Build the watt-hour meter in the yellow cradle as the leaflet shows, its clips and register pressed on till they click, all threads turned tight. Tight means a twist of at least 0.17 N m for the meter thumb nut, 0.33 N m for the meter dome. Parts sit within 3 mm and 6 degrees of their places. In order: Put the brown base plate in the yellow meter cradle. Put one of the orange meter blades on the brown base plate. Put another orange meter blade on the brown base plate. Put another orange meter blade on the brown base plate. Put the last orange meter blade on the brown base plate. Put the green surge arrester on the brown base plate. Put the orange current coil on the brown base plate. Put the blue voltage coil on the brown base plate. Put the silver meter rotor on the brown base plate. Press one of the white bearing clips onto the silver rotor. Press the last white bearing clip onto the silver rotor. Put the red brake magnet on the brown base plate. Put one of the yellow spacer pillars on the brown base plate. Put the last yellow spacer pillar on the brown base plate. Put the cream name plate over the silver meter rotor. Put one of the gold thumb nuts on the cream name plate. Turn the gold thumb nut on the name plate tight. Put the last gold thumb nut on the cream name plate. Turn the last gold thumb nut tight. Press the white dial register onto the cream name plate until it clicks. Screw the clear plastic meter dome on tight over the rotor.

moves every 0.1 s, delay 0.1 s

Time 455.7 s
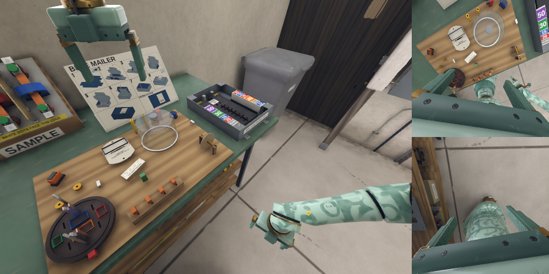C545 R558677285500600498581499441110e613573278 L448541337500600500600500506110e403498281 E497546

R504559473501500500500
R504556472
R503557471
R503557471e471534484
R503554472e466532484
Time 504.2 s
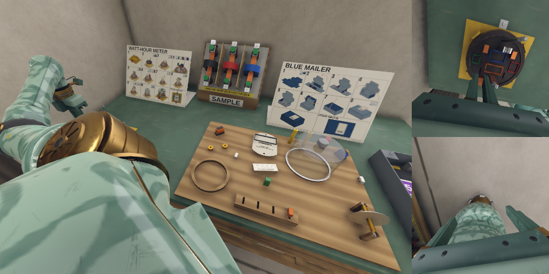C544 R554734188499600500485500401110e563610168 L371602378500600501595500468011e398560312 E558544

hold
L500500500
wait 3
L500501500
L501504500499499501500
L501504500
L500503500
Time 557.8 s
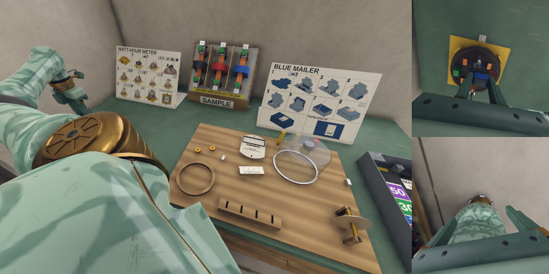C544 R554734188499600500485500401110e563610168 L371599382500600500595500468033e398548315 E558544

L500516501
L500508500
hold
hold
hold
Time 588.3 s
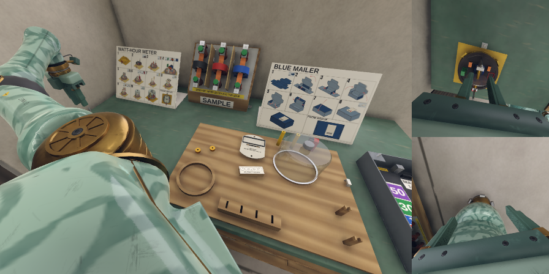C544 R554734188499600500485500401110e562610168 L371586388499600500595501470031e401541323 E558544

B502497473
B503495456
B504494446
B504494444
B503495449
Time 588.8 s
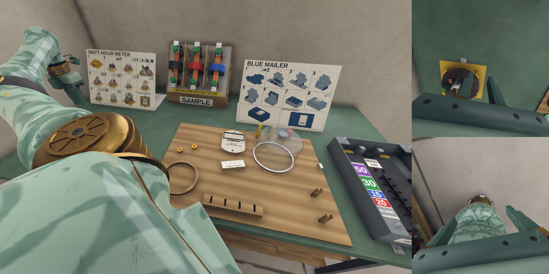C544 R554734188499600500485500401110e563610170 L371586388499600500595501470031e398541321 E558544

L499500499 B502497463
B502498481
hold
hold
hold
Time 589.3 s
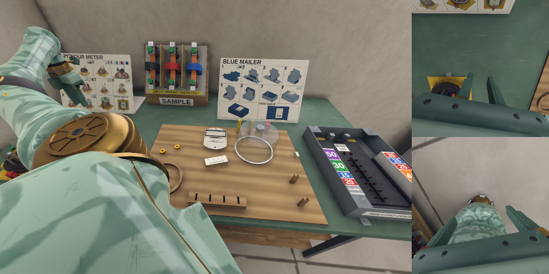C544 R554734188499600500485500401110e562610168 L371586388499600500595501470031e401541323 E558544

hold
hold
L510500498500505500500
L521500496500513500500
L537499493500522500500
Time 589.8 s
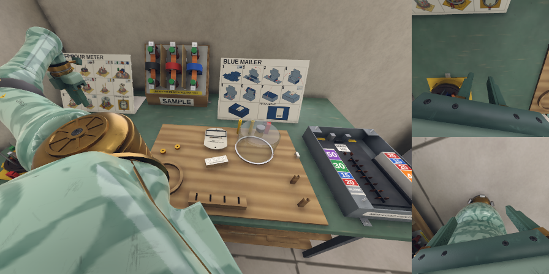C544 R554734188499600500485500401110e562610168 L373586388499600500594501467031e400542321 E558544

L553500491500530500500
L562500489500535500500
L564500489499537499503e497509492
L565501489499538499500
L565501489499538499500
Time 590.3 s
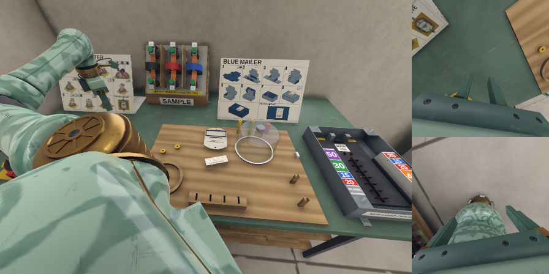C544 R554734188499600500485500401110e562610168 L405586382499600501556501417034e396546312 E558544

L566500489499538499500e505505510
L567500489499538499500e507506514
L566501489500538499500e510503519
L566501489500538500500e514502525
L567500489499539500500e518501529
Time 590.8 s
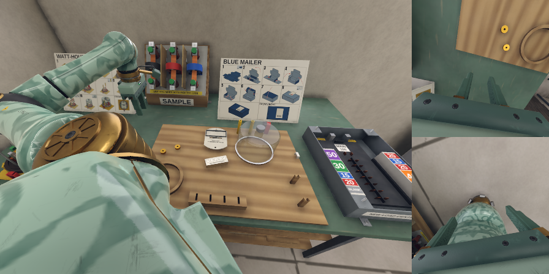C544 R554735189499600500485500401110e562610169 L441587376499600501487500401034e399548317 E558544

L567500489499539499503e522499532
L566500489500538499500e526497533
L566500489500538499500e532494536
L565500489500538499500e536490536
L566500489500538499500e541486535
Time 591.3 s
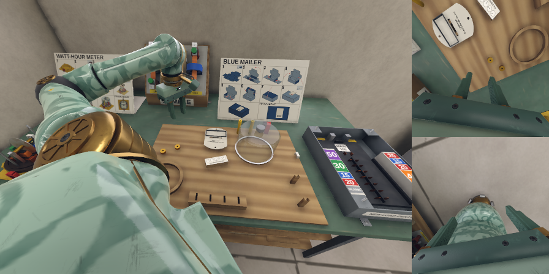C544 R554734188499600500485500401110e562610168 L473587371499600500429499430037e412547336 E558544

L566500489500538499500
L567500489500538499500
L566500489500537499500
L566500488500538499500
L566500488500539499500
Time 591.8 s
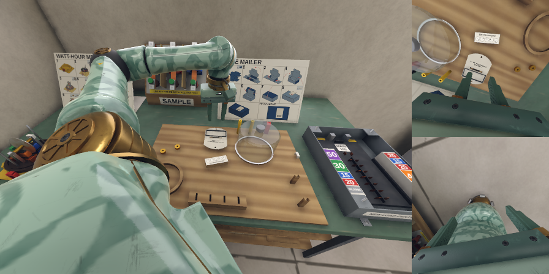C544 R554734188499600500485500401110e562610168 L513588364499600500400499501037e438537353 E558544

L566500489501538499500e563486511
L566500489501538499500
L566500489500538499500
L566502489500537499500
L566504489501538498500
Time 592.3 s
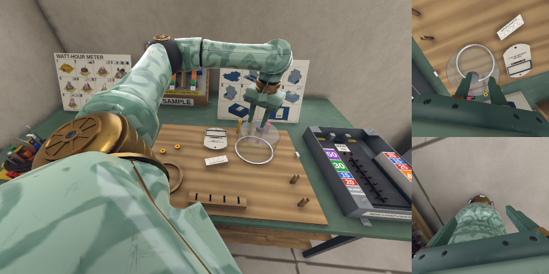C544 R554734188499600500485500401110e562610168 L549589358499600499426499567037e473531358 E558544

L564510489501537498500
L560519489500534499500
L556531490500531499500
L549540491501528498500e548525472
L541543493501524498500
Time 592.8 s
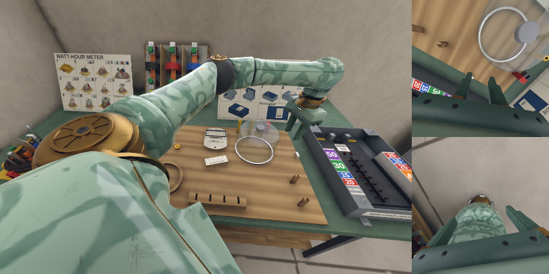C544 R554734188499600500485500401110e562610168 L581600352499600499481501598037e507539348 E558544

L532540495501518499500
L520530497501511499500
L510519498501506499500
L503508500
hold
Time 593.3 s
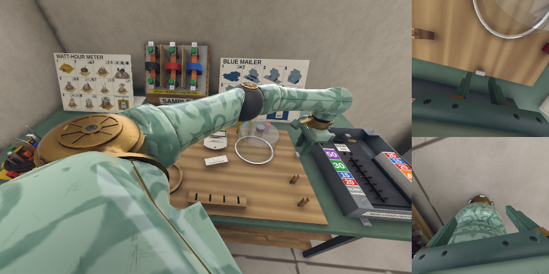C544 R554734188499600500485500401110e562610168 L593616350499600500506500600037e524550333 E558544

L500500500
hold
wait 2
L500503500
L499508499
L499513499500501500500
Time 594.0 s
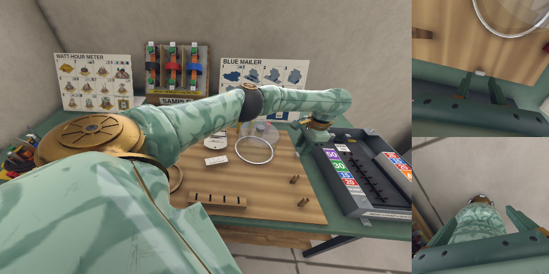C544 R554734188499600500485500401110e562610168 L593617350500600500506500600037e524551333 E558544

L499517500
L499514499
L499510499
L499504500
hold
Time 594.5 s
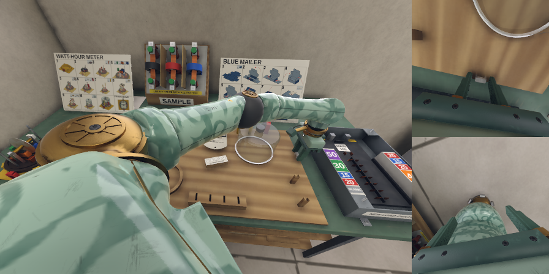C544 R554734188499600500485500401110e562610168 L593624350500600500507500600037e524555331 E558544

hold
L500500500500500500463
hold
hold
hold
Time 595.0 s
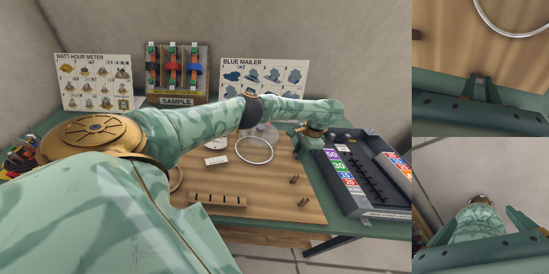C544 R554734188499600500485500401110e562610168 L593625350500600500507500600022e524555331 E558544

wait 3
Le499507499
Le499512497
Le499513496
Le500513495
Le500513494
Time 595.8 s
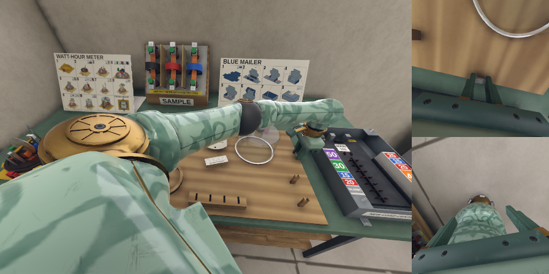C544 R554734188499600500485500401110e562610168 L593625350500600500507500600022e524559330 E558544

Le501512493
Le502512492
L500499500e502511491
Le503510491
Le503509490
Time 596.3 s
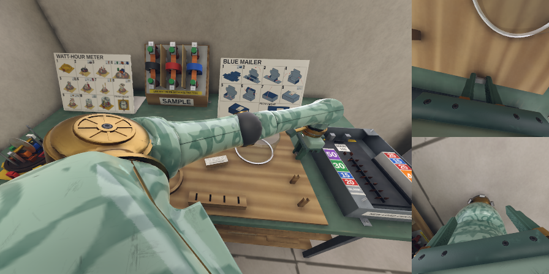C544 R554734188499600500485500401110e562610168 L593624350500600500507500600022e525566326 E558544

Le504508489
Le505507488
L499500500e505506488
Le505505488
Le506503488
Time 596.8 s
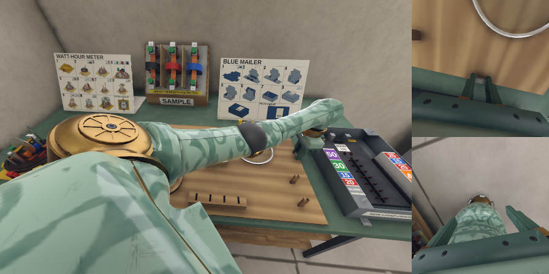C544 R554734188499600500485500401110e562610168 L593625350500600500507500600022e527570320 E558544

L500497499
L500492500
L497483501500499500500
L492472501500496500500
L483461503500492500500e501509489
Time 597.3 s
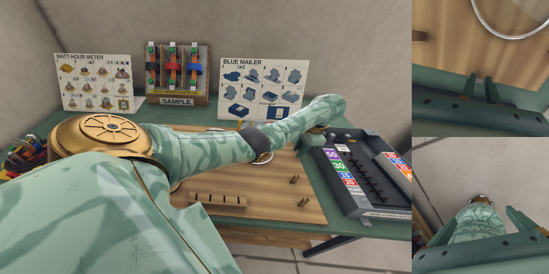C544 R554734188499600500485500401110e562610168 L592619350500600500505500600022e528571317 E558544

L472452506500486501500e507507480
L467453509500483501500e517497468
L468465509501484501500e523487464
L469474506500485502500e520482468
L467476506500485502500e516480476
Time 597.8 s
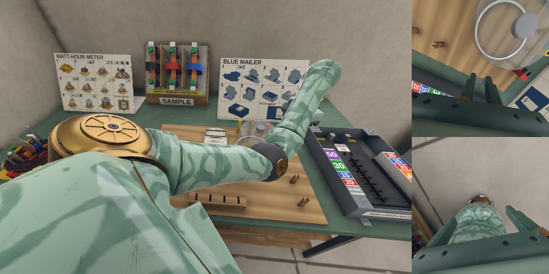C544 R554734188499600500485500401110e562610168 L577597355502600500479500598022e534572304 E558544

L455478509500478501500e512483481
L441483511500470501500e508487486
L433490512499466501500e504492494
L431495511499466501500e501497502
L429497511500465502500e499499508
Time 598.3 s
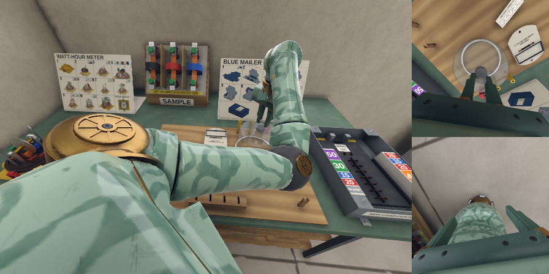C544 R554735189499600500485500401110e562610169 L548589360501600500434501575022e540565295 E558544

L430498510500464502500
L429499509500463501500
L428499508500464500500
L429499506500464500500
L428498505500463501500e487496534
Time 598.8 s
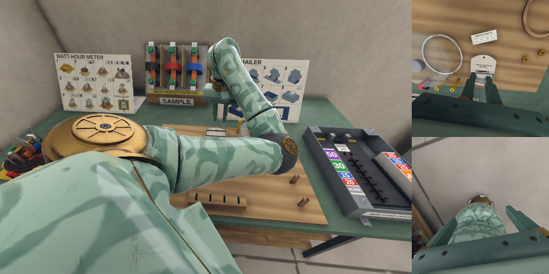C544 R554734188499600500485500401110e562610168 L509588365501600500401501516022e537565304 E558544

L428498503500463501500e484494538
L429499502500464501500e478497541
L429499501501464501500e471498543
L428498500501464501500e466494544
L428499498500464501500e461494544
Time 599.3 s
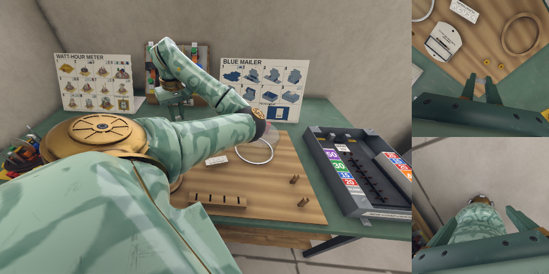C544 R554735188499600500485500401110e562610168 L470588365501600500414501449022e526563326 E558544

L428499497500463501500
L429499496501463501500
L428498494501463501500
L428498492500464501500
L428499491500464501500
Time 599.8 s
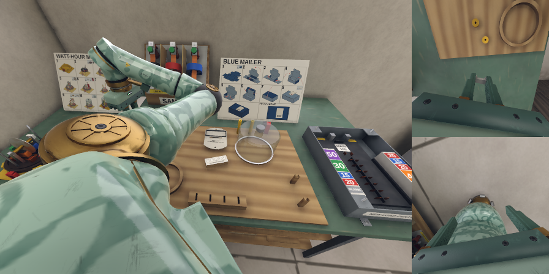C544 R554734188499600500485500401110e562610168 L435588363501600500461500408022e500558349 E558544

L428499490500464502500
L428499488500464502500
L428499487501463502500
L429498486501464502500
L429498484500464501500
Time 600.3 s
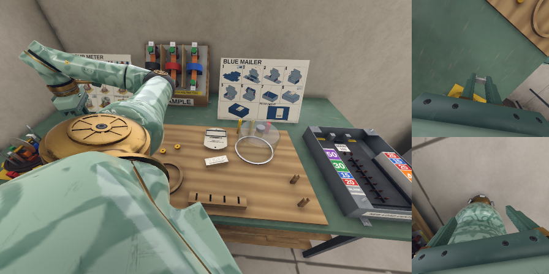C544 R554734188499600500485500401110e562610168 L392588356501600500535499406022e466552358 E558544

L429499482500464501500
L430499481500465502500
L429498480500464502500
L429498479501464502500
L431499478501465502500
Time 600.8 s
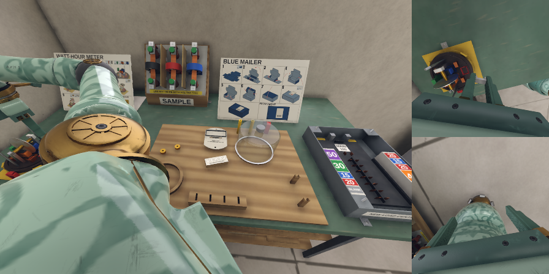C544 R554734188499600500485500401110e562610168 L355588346502600499586498450022e429542349 E558544

L441503480501470502500
L453508484500476502500
L470517490500485502500
L484524495501493502500
L494521499501497501500
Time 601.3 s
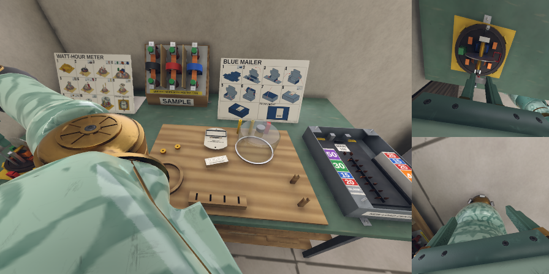C544 R554734189499600500485500401110e563610169 L331594337500600500600499491022e402537323 E558544

L498514500
L499507500
hold
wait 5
L500499499
hold
